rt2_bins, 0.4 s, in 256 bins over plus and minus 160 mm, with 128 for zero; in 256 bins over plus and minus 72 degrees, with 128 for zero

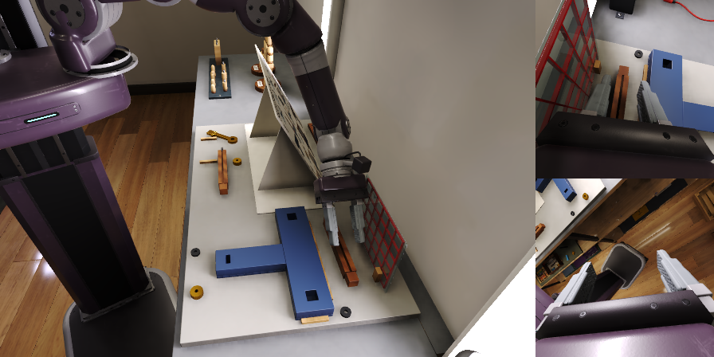R 320 -145 319, 16 40 -90, 67 -72 -21, 94. L 463 497 91, 69 -28 -67, -37 -93 1, 42. Base. Camera 749 143 602, -66 39 -64, 51 86 1

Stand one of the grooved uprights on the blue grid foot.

0 128 128 128 128 128 128 0 128 130 99 128 128 128 141 128 128 128
